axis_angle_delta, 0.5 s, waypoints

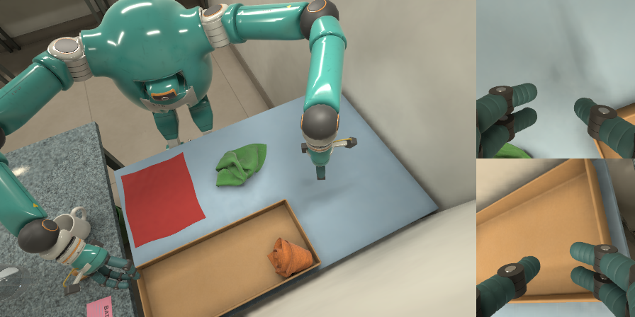R 721 -176 138, 49 49 -72, 8 -84 -53, 25, tips 0 -22 145, 12 20 146, -12 20 146. L 568 402 198, 0 25 -97, 96 -29 -7, 31, tips 0 24 145, 12 -23 147, -12 -23 146. Base. Camera 804 137 833, -44 7 -89, 25 97 -5

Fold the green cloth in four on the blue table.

right position: -3.9 3.1 -0.6; rotation: 0.31 0.70 -0.64 4.0; gripper: 3.7; thumb: 0.0 -0.6 0.0; index: 0.0 0.6 0.0; middle: 0.0 0.6 0.0
left position: -2.2 -1.3 -1.1; rotation: -0.24 0.13 -0.96 5.7; gripper: 3.4; thumb: 0.0 0.1 0.0; index: 0.0 -0.1 0.0; middle: 0.0 -0.2 0.0
base: 0.0 0.0 0.0
